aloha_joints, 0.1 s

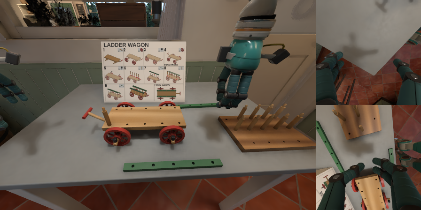R joints 101 62 -104 107 -83 63 73, 438 -201 890, -1 0 -100, -98 20 1, 18, tips 0 -18 146, 12 17 147, -12 17 146. L joints 73 83 -77 102 -88 72 -112, 439 379 881, 1 0 -100, -85 -53 0, 118, tips 0 69 145, 12 -67 147, -12 -67 147. Torso joints 481. Base. Head -3 36. Camera 196 -4 1052, 81 -4 -58, -5 -100 0
[1.267, 1.441, -1.337, 1.774, -1.544, 1.250, -1.963, 0.94, 0.000, 0.069, 0.145, 0.012, -0.067, 0.147, -0.012, -0.067, 0.147, 1.767, 1.082, -1.819, 1.867, -1.449, 1.096, 1.278, 0.14, 0.000, -0.018, 0.146, 0.012, 0.017, 0.147, -0.012, 0.017, 0.146, 0.481, 0.000, 0.000, 0.000, -0.051, 0.620]

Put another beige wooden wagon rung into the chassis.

[1.268, 1.442, -1.337, 1.775, -1.544, 1.250, -1.962, 0.94, 0.000, 0.068, 0.145, 0.012, -0.067, 0.147, -0.012, -0.067, 0.147, 1.728, 1.200, -1.831, 1.875, -1.469, 1.080, 1.195, 0.14, 0.000, -0.018, 0.146, 0.012, 0.017, 0.147, -0.012, 0.017, 0.147, 0.481, 0.000, 0.000, 0.000, -0.053, 0.619]
